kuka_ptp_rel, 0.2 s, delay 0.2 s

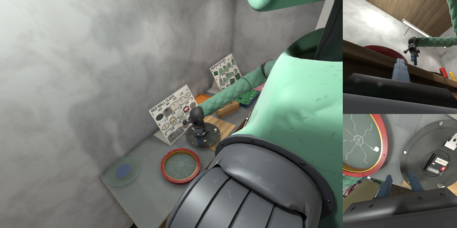R joints 45 60 -81 126 54 -79 34, 515 -253 109, 0 0 -100, 56 -83 0, 44. L joints 2 7 -67 60 26 105 141, 378 -92 -35, 46 -13 88, -27 -96 0, 0. Torso joints 895. Base. Camera 68 314 888, 61 -52 -60, -72 -67 -16

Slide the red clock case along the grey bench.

R: PTP_REL {A1 1.10, A2 -3.71, A3 -3.46, A4 0.84, A5 -1.98, A6 -0.83, A7 -7.16}
L: PTP_REL {A1 0.03, A2 -0.08, A3 0.00, A4 -0.19, A5 0.00, A6 0.09, A7 0.04}
